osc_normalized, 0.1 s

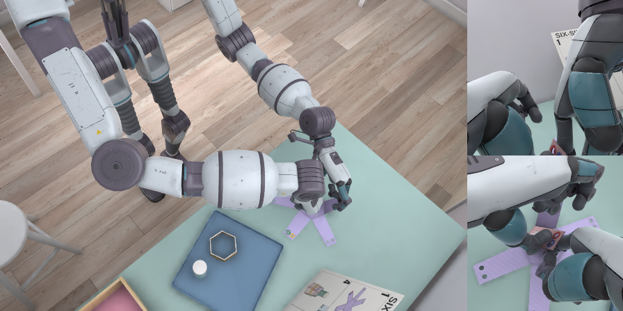R 687 69 857, -57 -2 -82, 79 25 -56, 0, tips 44 96 117, 41 136 150, 7 50 80. L 783 126 876, 39 -45 -80, -89 4 -46, 28, tips 24 -24 133, 24 -92 135, 9 -54 93. Base. Camera 853 -400 1932, -31 35 -88, 68 73 6

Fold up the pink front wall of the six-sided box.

[0.000, 0.000, 0.000, 0.000, 0.000, 0.000, 1.00, 0.000, 0.000, 0.000, 0.000, 0.000, 0.000, 0.000, 0.000, 0.000, 0.001, -0.008, -0.023, 0.000, 0.000, 0.000, 0.52, 0.000, 0.000, 0.000, 0.000, 0.000, 0.000, 0.000, 0.000, 0.000, 0.000, 0.000, 0.000]
